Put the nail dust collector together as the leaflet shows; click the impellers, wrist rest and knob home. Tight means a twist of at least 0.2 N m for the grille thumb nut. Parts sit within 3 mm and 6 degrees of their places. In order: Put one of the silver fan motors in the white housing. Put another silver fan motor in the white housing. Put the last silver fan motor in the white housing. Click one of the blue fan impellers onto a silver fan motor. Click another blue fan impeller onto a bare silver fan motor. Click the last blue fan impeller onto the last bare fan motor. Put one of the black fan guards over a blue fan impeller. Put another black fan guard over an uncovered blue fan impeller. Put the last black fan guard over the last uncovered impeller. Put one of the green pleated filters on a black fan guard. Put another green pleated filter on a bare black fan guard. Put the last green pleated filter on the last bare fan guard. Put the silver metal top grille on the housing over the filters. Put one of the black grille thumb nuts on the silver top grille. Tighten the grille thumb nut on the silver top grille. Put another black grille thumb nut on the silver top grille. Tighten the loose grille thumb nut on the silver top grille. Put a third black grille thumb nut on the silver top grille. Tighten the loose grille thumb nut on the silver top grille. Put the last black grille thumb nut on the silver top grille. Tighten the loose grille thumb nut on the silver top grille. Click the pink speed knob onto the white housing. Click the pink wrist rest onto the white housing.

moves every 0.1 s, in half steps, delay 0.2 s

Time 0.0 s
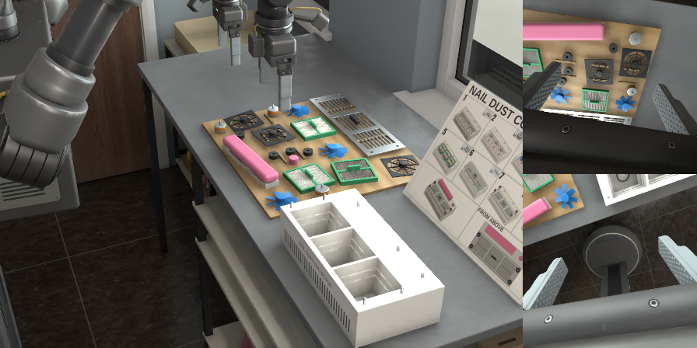C533 R504661564500600500529500404110e460569514 L478686669500600500471500596110e420601685

hold
R500494500 L500494500
R500480500e500482500 L500480500e500482500
R500462500e500464500 L500462500e500464500
R498448499e498450499 L498448499e500450500
R499446497e496450498 L498446499e498450499
R501448498e498452499 L498448499e499450497
R500452500e500454500 L500452500e501452498
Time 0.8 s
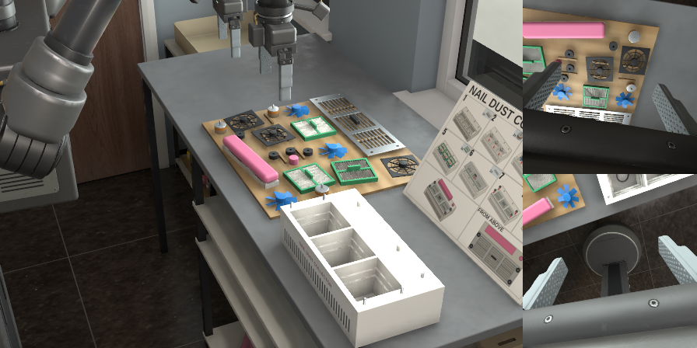C533 R504655564500600500529500404110e459563514 L478680669500600500471500596110e420596685

R500462500e504456502 L500462500e502458501
R500476500e506468502 L500476500e503470503
L500492500
hold
hold
